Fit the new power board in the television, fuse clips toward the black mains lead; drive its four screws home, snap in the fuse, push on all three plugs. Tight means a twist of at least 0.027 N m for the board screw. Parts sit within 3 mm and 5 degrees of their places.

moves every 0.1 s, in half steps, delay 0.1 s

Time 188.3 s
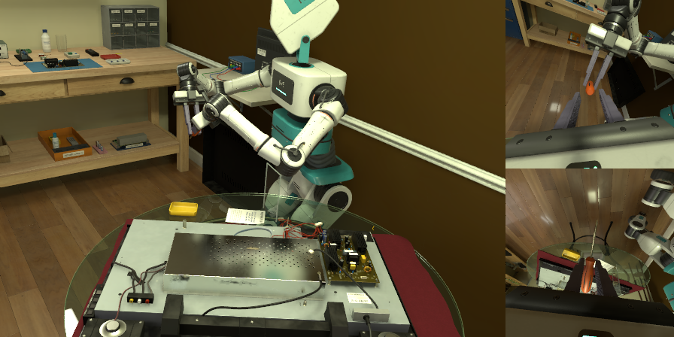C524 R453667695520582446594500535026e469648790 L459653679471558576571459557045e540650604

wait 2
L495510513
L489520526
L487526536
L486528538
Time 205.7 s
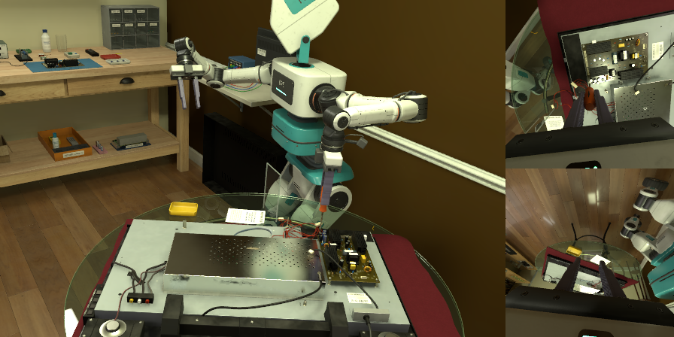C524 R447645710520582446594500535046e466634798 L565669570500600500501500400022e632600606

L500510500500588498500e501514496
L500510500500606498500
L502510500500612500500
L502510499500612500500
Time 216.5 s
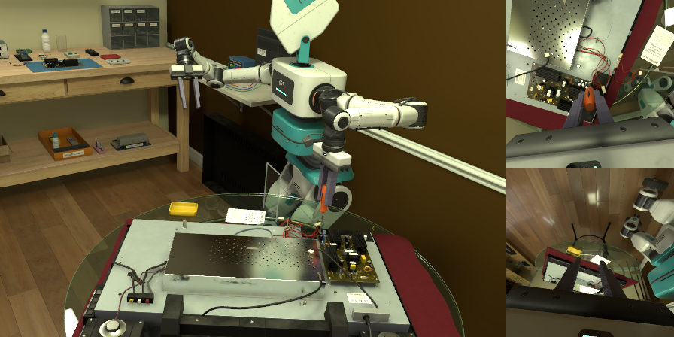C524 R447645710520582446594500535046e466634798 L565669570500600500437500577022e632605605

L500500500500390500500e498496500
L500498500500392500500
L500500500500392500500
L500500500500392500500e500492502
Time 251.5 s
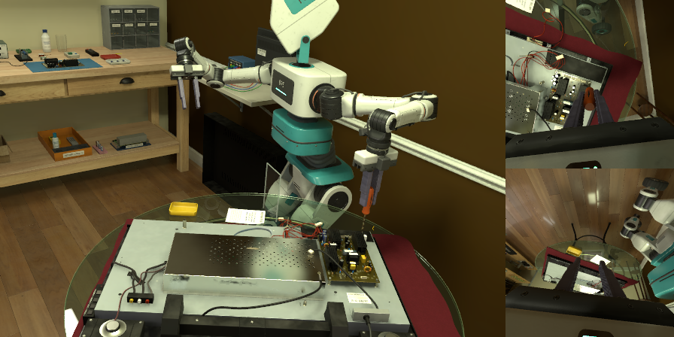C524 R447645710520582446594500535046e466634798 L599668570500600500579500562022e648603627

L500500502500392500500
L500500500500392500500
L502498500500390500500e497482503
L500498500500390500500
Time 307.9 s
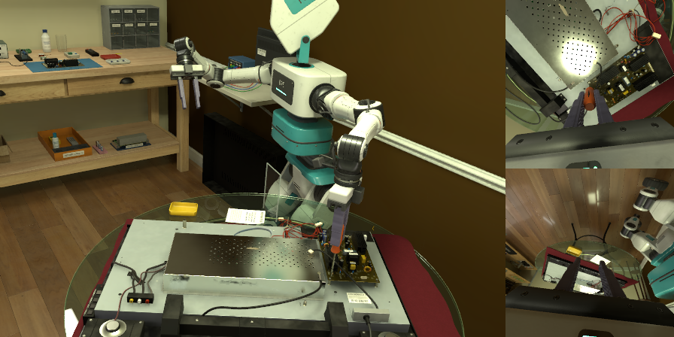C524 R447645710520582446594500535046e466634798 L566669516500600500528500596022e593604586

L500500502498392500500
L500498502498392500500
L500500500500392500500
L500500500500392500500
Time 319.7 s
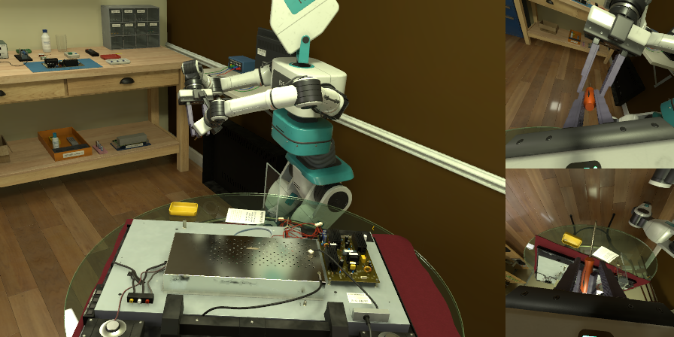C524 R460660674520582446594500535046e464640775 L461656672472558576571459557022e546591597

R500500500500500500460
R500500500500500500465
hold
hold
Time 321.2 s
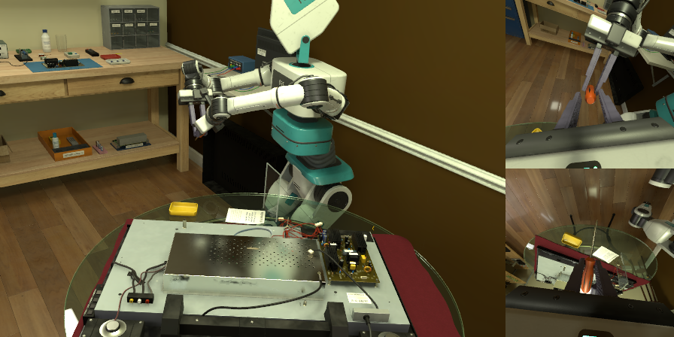C524 R460660674520582446594500535026e464640775 L464650663471558576571459558043e553590594

L514486419495482495500e551496484
L510504410490476491500e550494488
L508514409488470489500e545490493
Re501504496 L506518409489468487500
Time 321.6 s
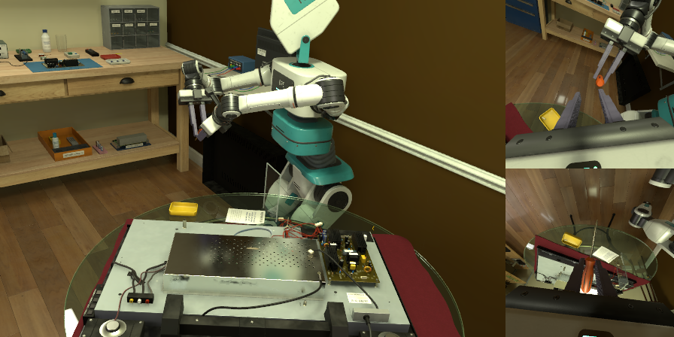C524 R460660674520582446594500535026e464640775 L466649644462564567557459572043e565588591

L511520408489468487500
L515520407488466489500
L519518408488466489500
L523518409488466489500
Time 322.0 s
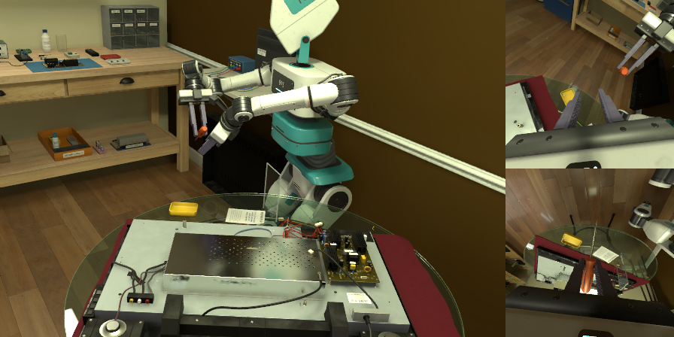C524 R460660674520582446594500535026e464640774 L469653623453573550533461586043e574586591

L525518407488466489500
L529518408490466489500
L533518409490466489500
L537518410490466491500
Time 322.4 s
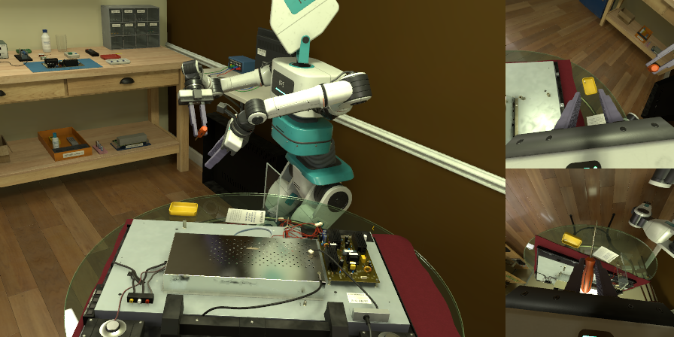C524 R460660674520582446594500535026e464640774 L476657603448579532506466594043e583584592

L543518412490466491500
L547518413490464491494
L550516414490464491500
L554514417492466492480
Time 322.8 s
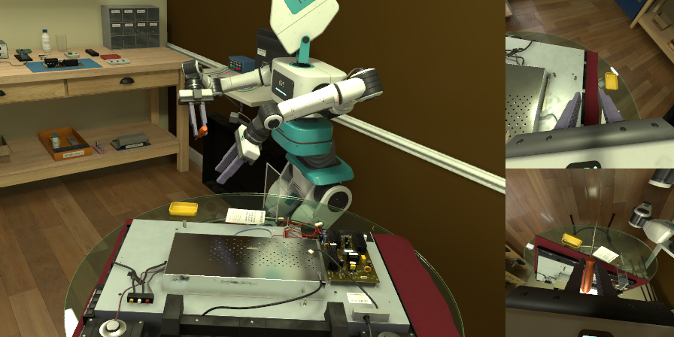C524 R460660674520582446594500535026e464640774 L486661583447584512478473594042e590580594

L558516418492464492500
L562518419490464491491
L565516421489464493500
L568514424491464494500
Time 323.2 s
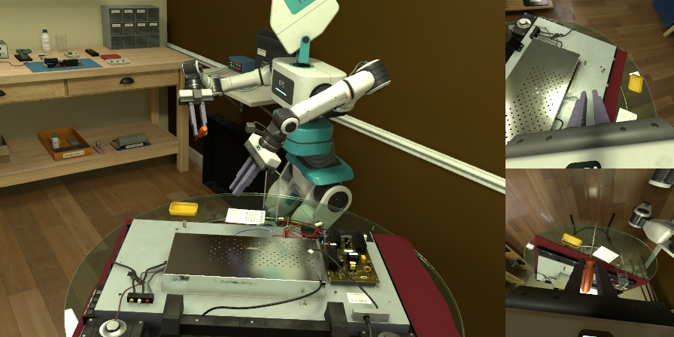C524 R460660674520582446594500535026e464640774 L499665565451587492453480586014e595575599

L572514427491464494500
L575516430491464494500
L577516433491466496500
L581514434491466496500
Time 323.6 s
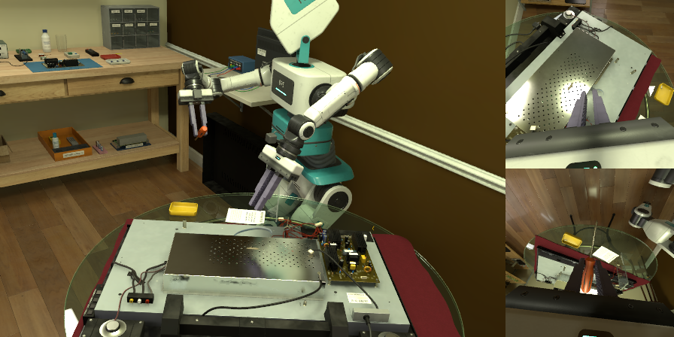C524 R460660674520582446594500535026e464640774 L516668549458587475431487571014e595568603

L585514439491464496500
L588514444489464495500
L590514446489464495500
L591514449490464498500
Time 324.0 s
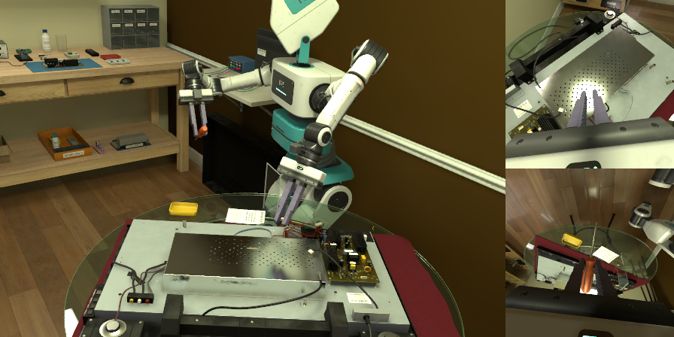C524 R460660674520582446594500535026e464640774 L535671536470586458414494550014e590563608

L595514452490464498500
L599514457488464497500
L600512463488464497500
L599512467488464497500
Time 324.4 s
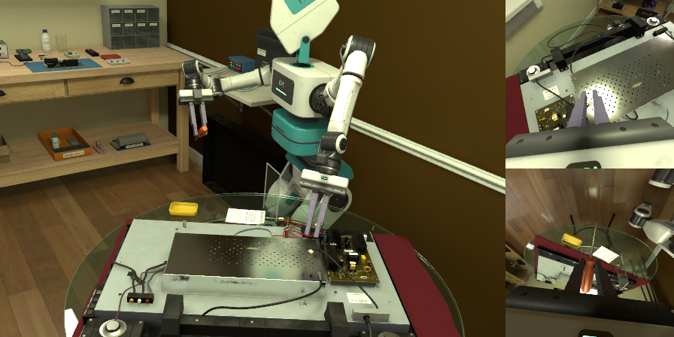C524 R460660674520582446594500535026e464640774 L556674527484582445403497525014e580560609

L602512470486466497500
L605514475486466497500
L606512479486464497500
L605514483486466497500
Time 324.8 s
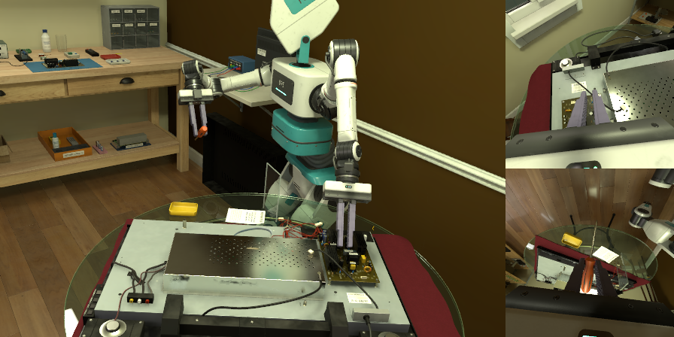C524 R460660674520582446594500535026e464640774 L579677521501576435400500499014e569564606

L604518487486466499500
L585532490490472500500
L550552496494484499500
L523558498496492499500
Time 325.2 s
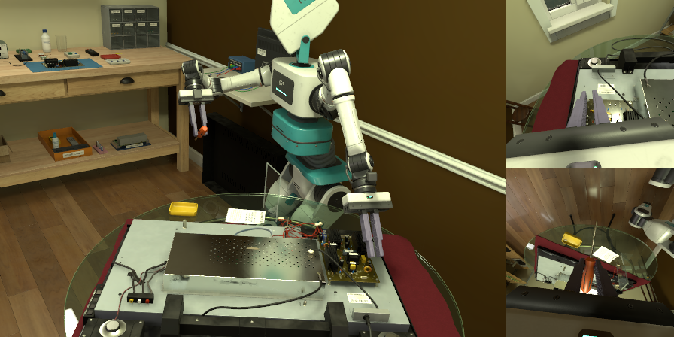C524 R460660674520582446594500535026e464640774 L597685518514571431402500479014e564574599

L508548500
L502530500
L500514502
hold
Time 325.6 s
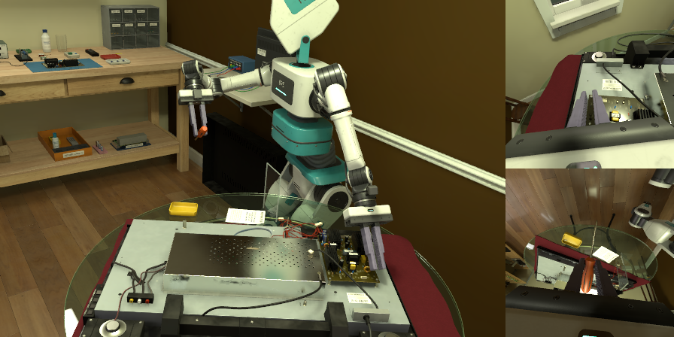C524 R460660674520582446594500535026e464640774 L598692518516571431402500478014e562581596

hold
hold
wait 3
L501508494
L501516488
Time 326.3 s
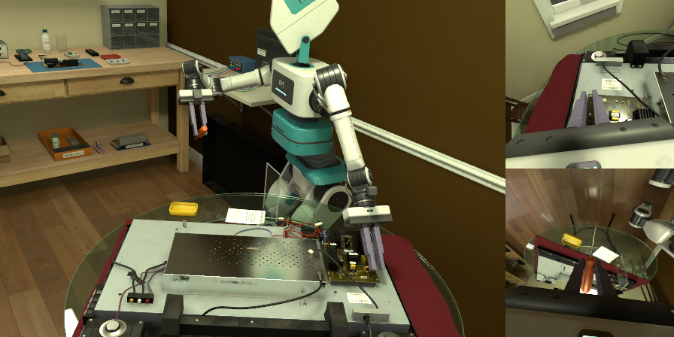C524 R460660674520582446594500535026e464640774 L598692518515571431402500478014e562581595

L503520488
L503516488
L502514492
L501510494
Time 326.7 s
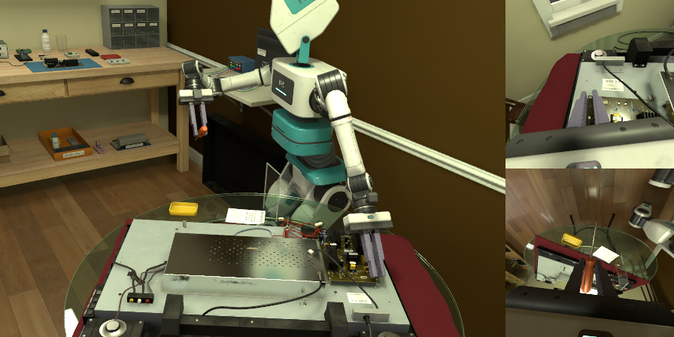C524 R460660674520582446594500535026e464640774 L599696515515571431402500478014e563585593

hold
hold
L500500500
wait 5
L500502500
L500502500500500498486
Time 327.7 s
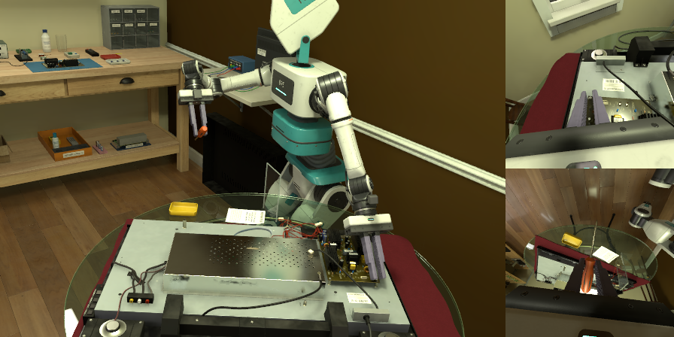C524 R460660674520582446594500535026e464640774 L599697515515571431402500478014e564586593

hold
hold
hold
hold
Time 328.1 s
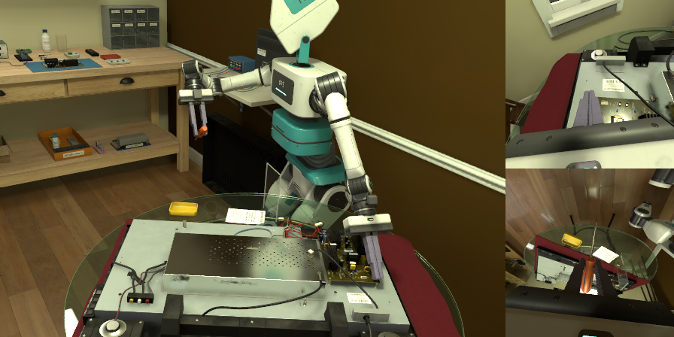C524 R460660674520582446594500535026e464640774 L599697515516571431402501478001e563586593

hold
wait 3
L500496500
L500486502500500500513
L499476504
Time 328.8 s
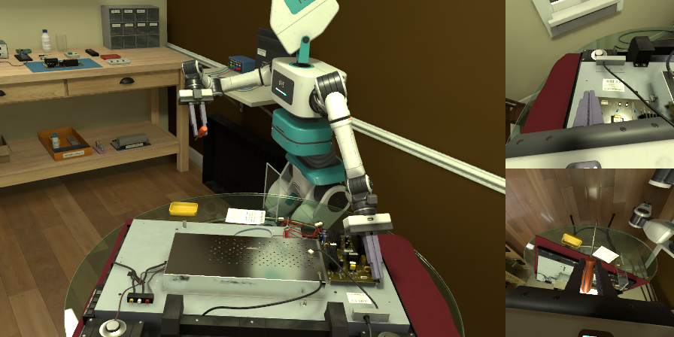C524 R460660674520582446594500535026e464640774 L599696515516571431402501478001e563584593

L499472506500500500525
L499474506
L499478504
L501488502
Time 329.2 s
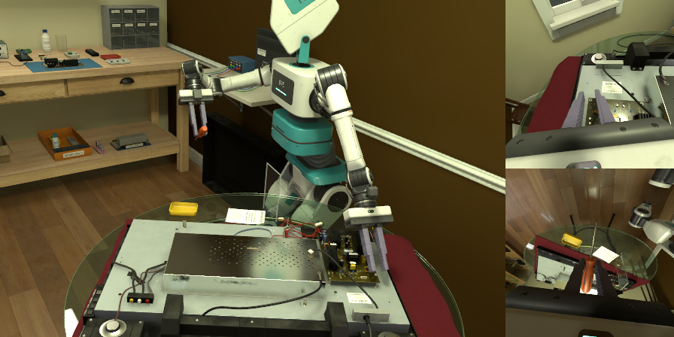C524 R460660674520582446594500535026e464640774 L598690516516571431402501478026e563579596

hold
L500500500
hold
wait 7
L500500500503508495500
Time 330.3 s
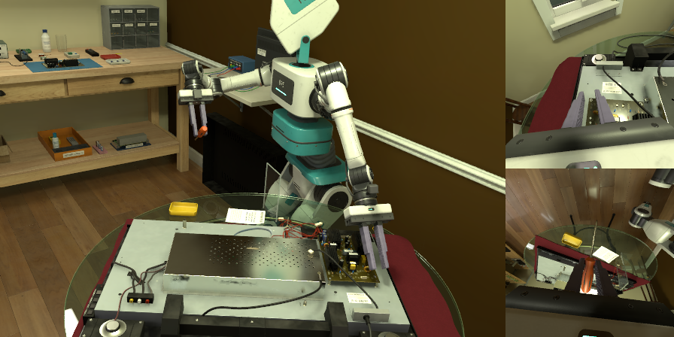C524 R460660674520582446594500535026e464640774 L598690516516571431402501478026e563579596

L500498498509516488500
L501498496512520484500
L500498498513524481500
L500498498514526479500
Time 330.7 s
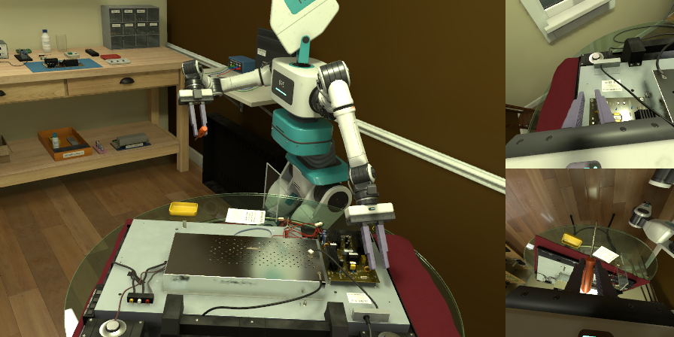C524 R460660674520582446594500535026e464640774 L598689516514574434401511491026e566577597

L500496498514526479500
L502498499514526479500
L502498499513526481500
L500498498515526481500
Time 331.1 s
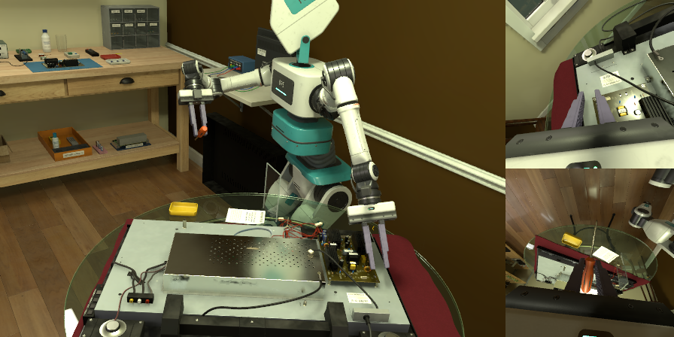C524 R460660674520582446594500535026e464640774 L599689515514578439405527513026e570575597

L499498498513528481500
L500500498513528483500
L500500500514528485500
L500500500515528483500
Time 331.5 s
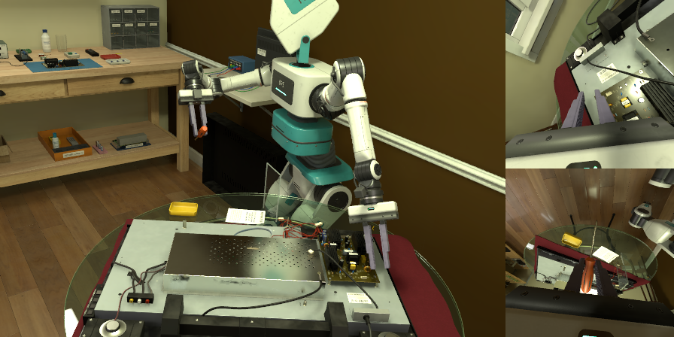C524 R460660674520582446594500535026e464640774 L599688515513582444415538536026e581573598

L502500500513528483496
R500500500 L500500500512530484500
L500500500512530484500
L500502500514530485500
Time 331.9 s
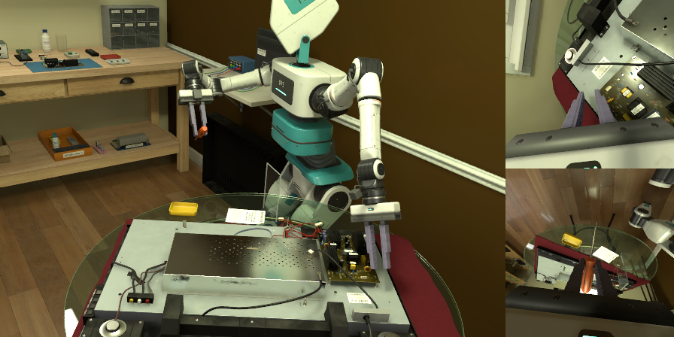C524 R460660674520582446594500535026e464640774 L599688515512586450430543558026e594574599

L498500500514530487500
L500502500512530486496
L502502500512530486488
L500502500512530486500
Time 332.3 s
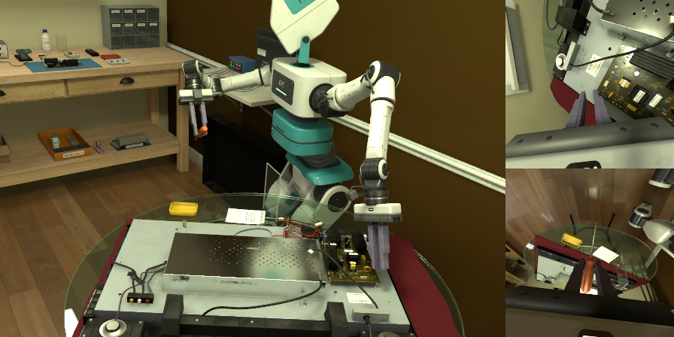C524 R461660674520582446594500535026e464640774 L599689515511589456451543576010e604578599

L500502502514530487500
L500500500513532489500
L500500500511532488500
L500502502511532490500
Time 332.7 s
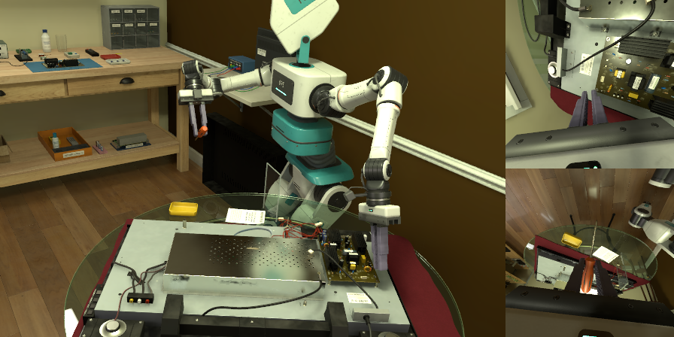C524 R461660674520582446594500535026e464640774 L599689515509592462475539589010e609582599

L498500501511532490500
L500500500511532490500
L500500500511534490500
L500502502513534491500
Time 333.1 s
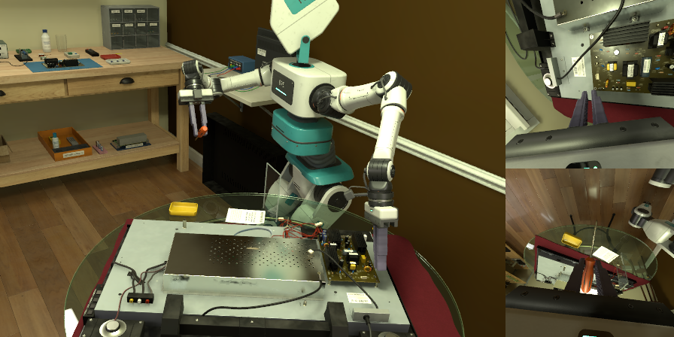C524 R461660674520582446594500535026e464640774 L599689515508594468501532595010e612586598

L500502502512532493500
L500502502510532492500
L501502502510534492500
L500500502510534494500
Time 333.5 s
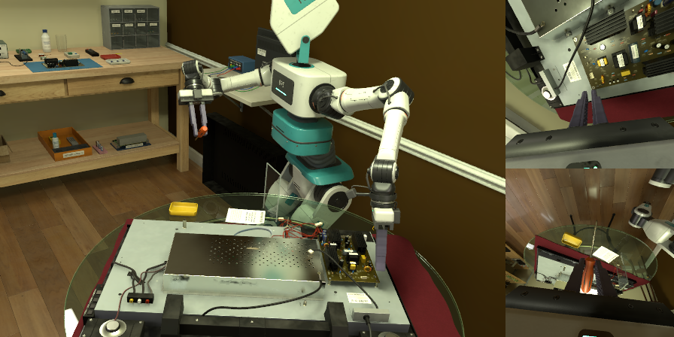C524 R461660674520582446594500535026e464640774 L599689516506596474527523593010e614590597

L500502502512534495500
L500502502512534495500
L500502502510534494500
L500502502509534496500
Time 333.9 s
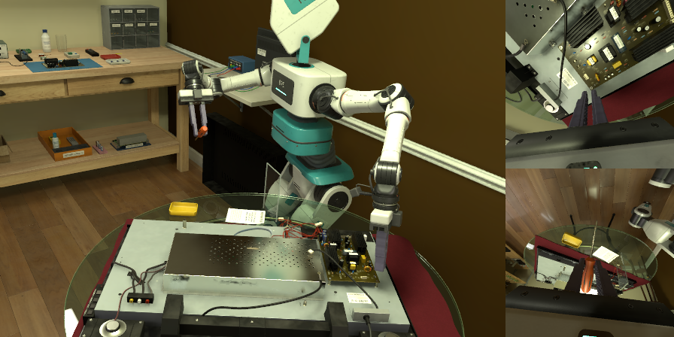C524 R461660674520582446594500535026e464640774 L599690516504598481552514585010e614594596

L501502502509534496500
L500502502511534497500
L500502502511534497500
L499504504509534498500
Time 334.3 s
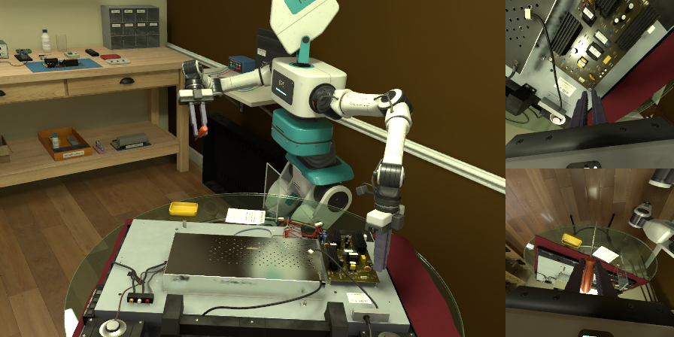C524 R461660674520582446594500535026e464640774 L599690517503599488572506569010e613599594

L500504502508534500500
L500504502508534500500
L500504502508534500500
L499504504508532500500
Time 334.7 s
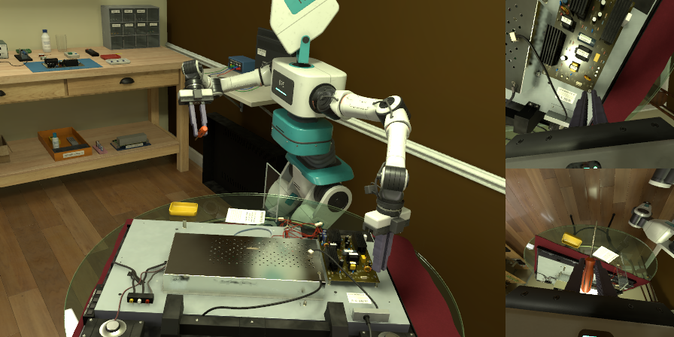C524 R461660674520582446594500535026e464640774 L598691517501600494588502548010e612603592

L500502502508530500500
L500502502506524500500
L502502500504516499500
L500502500502508500500
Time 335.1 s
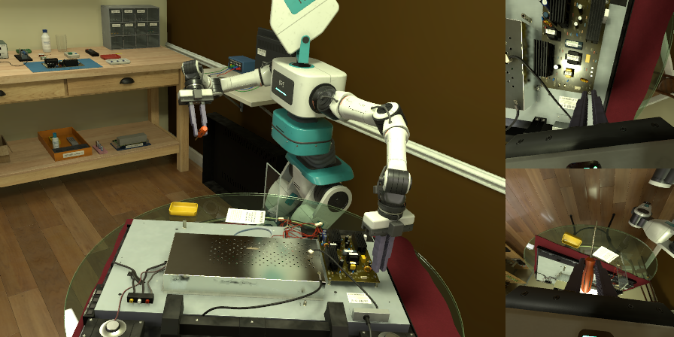C524 R461660674520582446594500535026e464640774 L598691518500600500596500529010e610607590

hold
hold
hold
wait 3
L500512502500504498500
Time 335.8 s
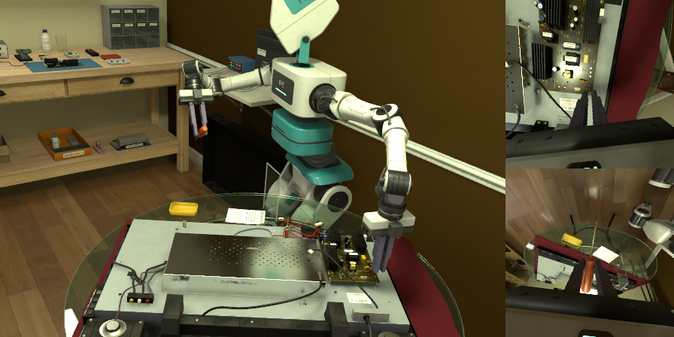C524 R461660674520582446594500535026e464640774 L598692518500600500596500527010e610607590

L501524502500506498500
L500528502500504500500
L500524500500502500500
L500520500500502500500
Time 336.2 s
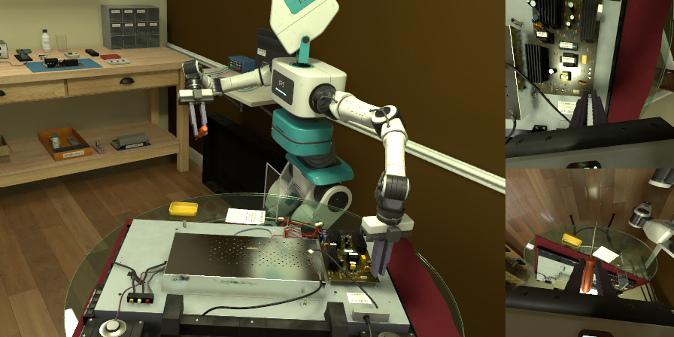C524 R461660674520582446594500535026e464640774 L598696518500600500597500524010e609609590

L500516500
L500508500
hold
hold
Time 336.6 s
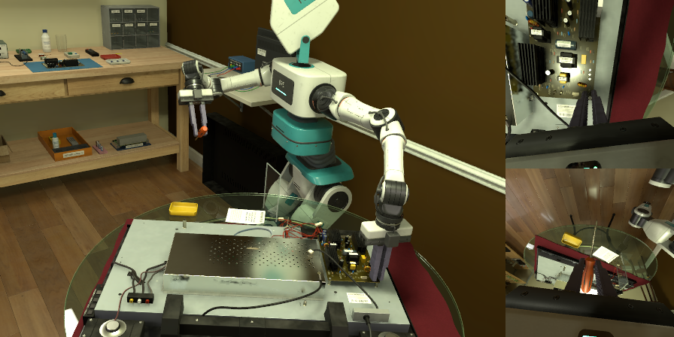C524 R461660674520582446594500535026e464640774 L598699518500600500597500523010e609610590

L500500500500500500490
hold
hold
hold
hold
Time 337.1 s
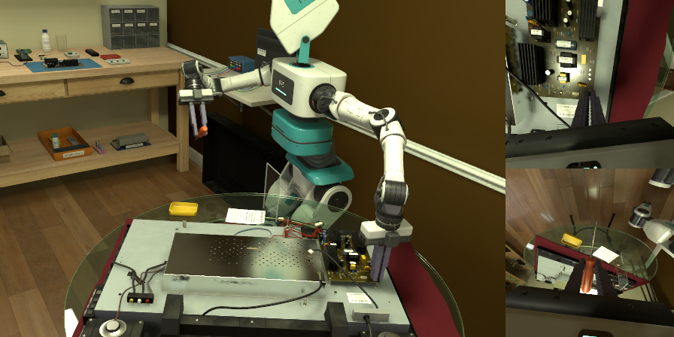C524 R461660674520582446594500535026e464640774 L598699518500600500597500523005e609610590

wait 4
L500484500
L500468500500496500500
L501468502500478500500
L505476505500456500500
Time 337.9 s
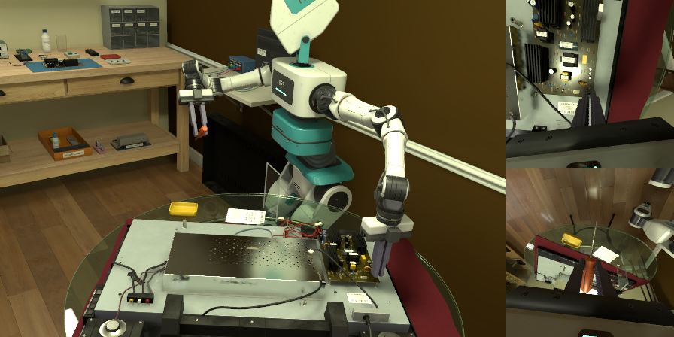C524 R461660674520582446594500535026e464640774 L598694518501600500595499530005e610608590

L507488506500440500500
L507494506500430500500
L504500507500426500500
L506500508500424500500
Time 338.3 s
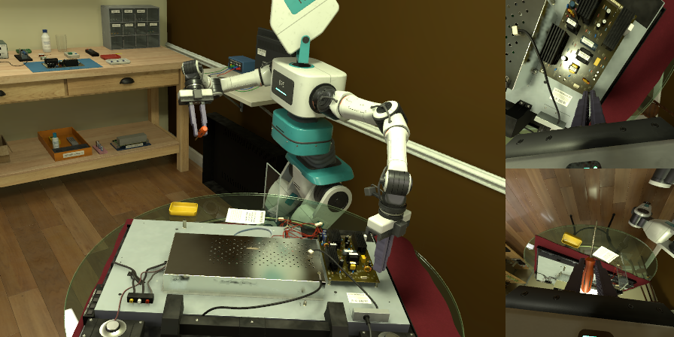C524 R461660674520582446594500535026e464640774 L600692520501600500568499573005e610604591

L507500506500424500500
L506500508500424502500
L506500508498424500500
L507498506498424500500
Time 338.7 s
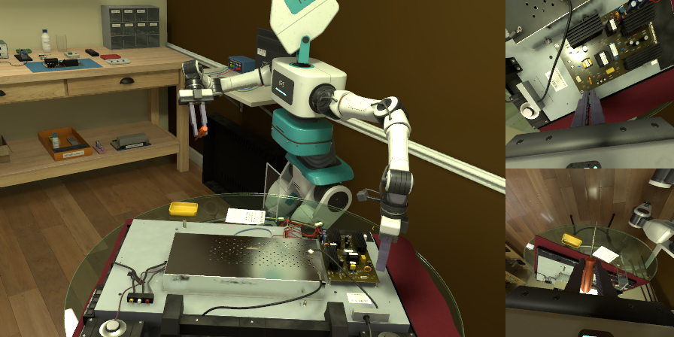C524 R461660674520582446594500535026e464640774 L601692522500600500517500599005e611601592

L507500506500424500500
L506500508500426500500
L506500508500426500500e505490505
L506500508500424500500
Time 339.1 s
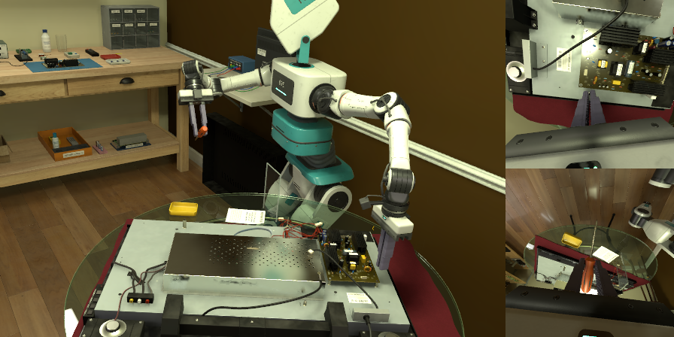C524 R461660674520582446594500535026e464640774 L603692523501600500460500592005e611598593

L506500508500424500500
L507500506500424500500
L507500506500424500500
L506500508500424500500
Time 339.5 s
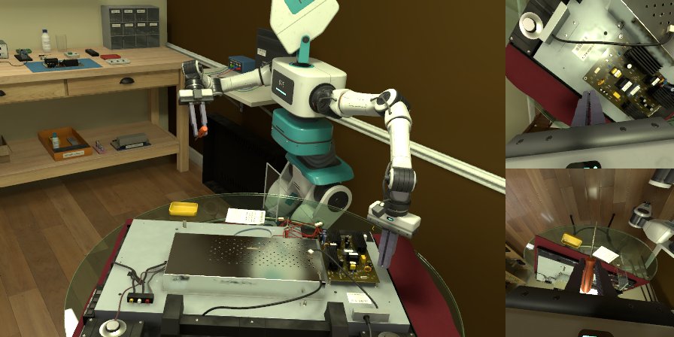C524 R461660674520582446594500535026e464640774 L604692524500600500416500554005e611596593

L506502508498424500500
L507504506498428500500
L505518505500448500500
L501536502500468500500
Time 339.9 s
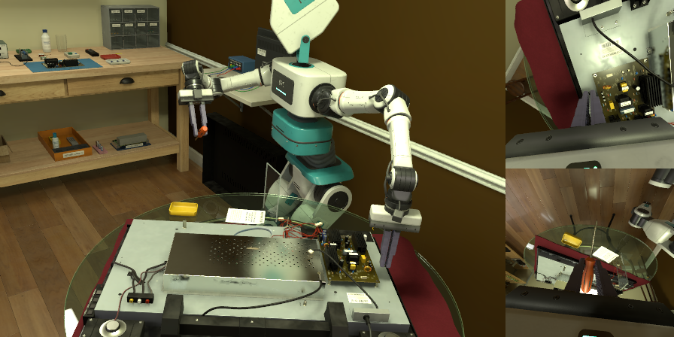C524 R461660674520582446594500535026e464640774 L605694526500600500400500506005e610594594

L500544500
L500540500500496500500
L501528502
L502516499
